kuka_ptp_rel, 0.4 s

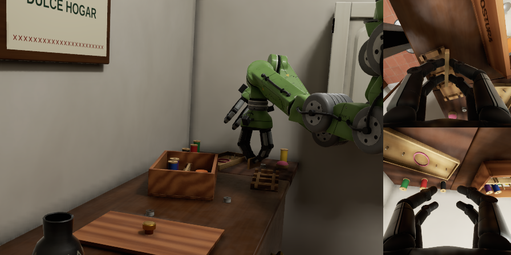R joints 31 -4 60 81 152 137 8, 552 -367 170, 56 12 -82, -22 98 0, 38, tips 19 -26 147, 18 27 147, -18 27 146, -18 -27 147. L joints -46 10 74 28 122 145 -28, 428 -161 91, 0 0 -100, 96 -28 0, 3, tips 18 9 146, 18 -10 146, -18 -10 146, -18 9 146. Torso joints 834. Base. Camera 213 1164 359, 30 -94 -14, -95 -31 5

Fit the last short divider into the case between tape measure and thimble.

R: GRIP(37.8)
L: PTP_REL {A1 4.37, A2 9.22, A3 -2.74, A4 -8.16, A5 2.65, A6 -3.20, A7 -17.87}
L: GRIP(0.0)
